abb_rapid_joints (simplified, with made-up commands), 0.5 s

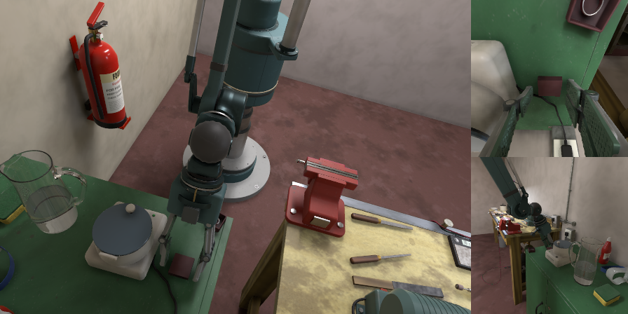R joints -65 49 151 -2 63 3, 444 852 771, 22 40 -89, -88 48 0, 71. Torso joints 181. Camera 510 1117 1465, -30 -60 -74, -95 26 17
MoveAbsJ [-64.5,48.8,151.2,-1.5,63.0,3.3], v10, fine, tool0;
g_MoveTo 71.3;
Set_torso [181.1];

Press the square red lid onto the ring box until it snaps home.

MoveAbsJ [-64.5,48.8,150.9,-1.5,63.5,3.3], v10, fine, tool0;
g_MoveTo 37.3;
